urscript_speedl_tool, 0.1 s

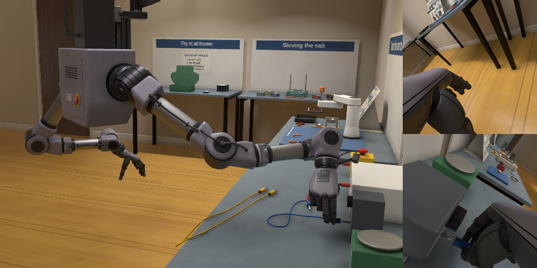R 376 469 1142, 12 99 3, -37 7 -93, 8, tips 14 35 124, 21 59 126, 5 57 125, -12 43 55, -28 40 51. L -320 613 1969, 0 100 0, -82 0 -57, 96, tips 15 12 123, 26 -105 124, 5 -106 125, -16 -106 122, -40 -102 103. Base. Camera 1301, 0 20 98, 100 -2 0

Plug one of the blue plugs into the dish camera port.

speedl(in_tool([0.000, 0.000, 0.000, 0.00, 0.00, 0.00]), a=5) # right
rq_move(255) # right
set_thumb([0.000, 0.000, 0.000]) # right
set_index([0.000, 0.000, 0.000]) # right
set_middle([0.000, 0.000, 0.000]) # right
set_ring([0.000, 0.000, 0.000]) # right
set_little([0.000, 0.000, 0.000]) # right
speedl(in_tool([0.000, 0.000, 0.000, 0.00, 0.00, 0.00]), a=5) # left
rq_move(0) # left
set_thumb([0.000, 0.000, 0.000]) # left
set_index([0.000, 0.000, 0.000]) # left
set_middle([0.000, 0.000, 0.000]) # left
set_ring([0.000, 0.000, 0.000]) # left
set_little([0.000, 0.000, 0.000]) # left
set_base([0.000, 0.000, 0.00])
